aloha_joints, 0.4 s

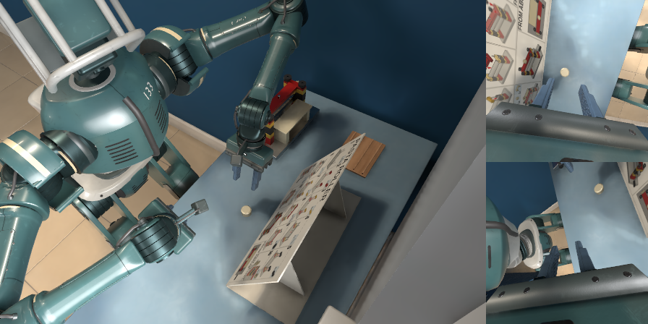R joints 88 53 -82 122 -52 77 -13, 290 -92 211, -42 49 -76, 86 -4 -50, 32. L joints 115 46 -117 129 -78 59 -14, 339 111 146, 0 -25 -97, -100 1 0, 48. Torso joints 329. Base. Camera 695 -306 950, -39 46 -80, 81 58 -7
[2.006, 0.807, -2.037, 2.259, -1.360, 1.029, -0.244, 0.43, 1.528, 0.925, -1.431, 2.128, -0.911, 1.343, -0.228, 0.29, 0.329, 0.000, 0.000, 0.000]

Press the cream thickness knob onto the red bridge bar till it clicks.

[1.843, 0.732, -2.168, 2.220, -1.616, 0.869, -0.153, 0.43, 1.528, 0.925, -1.431, 2.128, -0.910, 1.344, -0.228, 0.29, 0.329, 0.000, 0.000, 0.000]
